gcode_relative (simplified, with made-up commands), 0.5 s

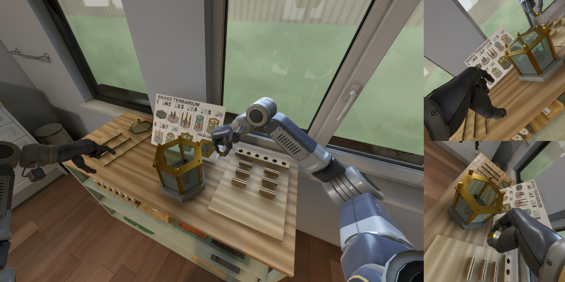R 548 -82 219, 0 0 -100, 64 77 0, 5, tips 15 31 124, 16 58 126, 6 45 63, -10 42 56, -22 42 51. L 553 366 202, 24 -24 -94, -67 66 -34, 51, tips 15 -2 124, 15 -92 125, 6 -44 74, -10 -40 66, -21 -39 60. Base. Camera 118 -7 650, 75 -7 -66, -9 -100 0

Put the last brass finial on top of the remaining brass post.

T1 G91 G1 X-8.3 Y79.4 Z7.0 A-0.2 B0.1 C-0.5 S0.0
T2 G91 G1 X0.0 Y0.8 Z-0.3 A0.0 B0.0 C0.0 S50.9
